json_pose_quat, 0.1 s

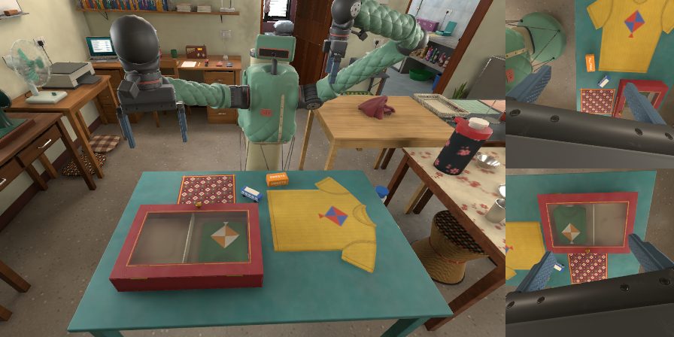R 937 -427 500, 17 4 -99, 17 -99 -1, 110. L 559 123 532, 0 0 -100, 98 -21 0, 110. Base. Camera 1442 -252 813, -77 8 -63, 9 100 3
{"right": {"position": [0.937, -0.427, 0.500], "rotation": [0.010, -0.993, -0.084, -0.086], "gripper": 0.110}, "left": {"position": [0.559, 0.123, 0.532], "rotation": [0.000, 0.779, 0.627, -0.001], "gripper": 0.110}, "base": [0.000, 0.000, 0.000]}

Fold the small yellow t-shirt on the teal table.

{"right": {"position": [0.937, -0.427, 0.501], "rotation": [0.011, -0.993, -0.083, -0.086]}, "left": {"position": [0.558, 0.123, 0.533], "rotation": [0.000, 0.779, 0.627, 0.000]}, "base": [0.008, 0.023, -0.022]}
